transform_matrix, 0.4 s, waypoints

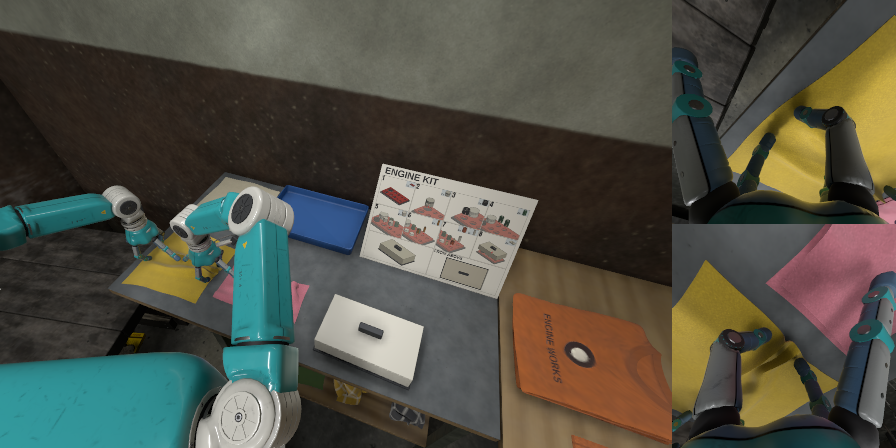R 501 -60 14, 1 0 -100, -90 44 0, 39, tips 0 -27 124, 96 0 109, 0 26 123, -96 0 109. L 591 136 13, 2 0 -100, 90 -43 1, 34, tips 0 24 123, 96 0 109, 0 -23 123, -92 0 112. Base. Camera -53 -357 782, 68 -8 -72, -9 -100 3
right matrix: -0.439 -0.899 0.006 0.501 -0.899 0.439 0.002 -0.060 -0.004 -0.004 -1.000 0.014; gripper: 0.039; thumb: 0.000 -0.027 0.124; index: 0.096 0.000 0.109; middle: 0.000 0.026 0.123; ring: -0.096 0.000 0.109
left matrix: 0.431 0.902 0.017 0.591 0.902 -0.431 0.004 0.136 0.011 0.013 -1.000 0.013; gripper: 0.034; thumb: 0.000 0.024 0.123; index: 0.096 0.000 0.109; middle: 0.000 -0.023 0.123; ring: -0.092 0.000 0.112
base: 0.000 0.000 0.000

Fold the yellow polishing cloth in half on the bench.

right matrix: -0.438 -0.899 0.002 0.499 -0.899 0.438 0.001 -0.059 -0.002 -0.001 -1.000 0.009; gripper: 0.042; thumb: 0.000 -0.023 0.123; middle: 0.000 0.032 0.125; ring: -0.095 0.000 0.109
left matrix: 0.432 0.902 0.015 0.589 0.902 -0.432 0.005 0.136 0.011 0.011 -1.000 0.009; gripper: 0.021; thumb: 0.000 0.017 0.124; index: 0.096 0.000 0.108; middle: 0.000 -0.018 0.123; ring: -0.096 0.000 0.109
